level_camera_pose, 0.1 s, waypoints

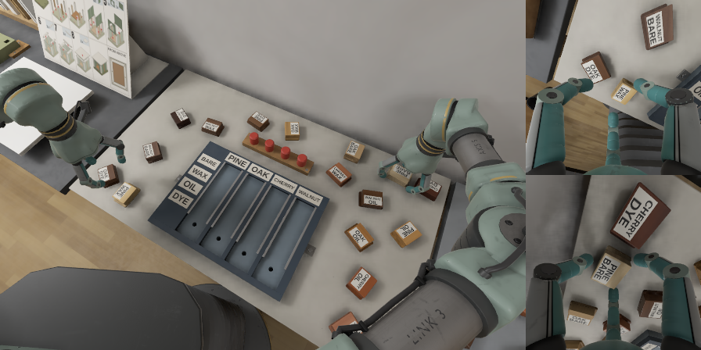R 355 636 332, 2 100 4, -59 4 -81, 67, tips 0 -41 147, 36 21 147, -36 21 147. L -401 566 324, 0 100 0, 85 0 53, 67, tips 0 42 147, 36 -21 147, -36 -21 147. Base. Camera 655, -2 88 47, 100 2 0
R589659333502600504441504419067t500500500i500500500m500500500 L400642331500600500585500553067t500500500i500500500m500500500 B500500500

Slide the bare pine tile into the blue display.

R590658335500600501442501419067 L400642331500600500585500552067
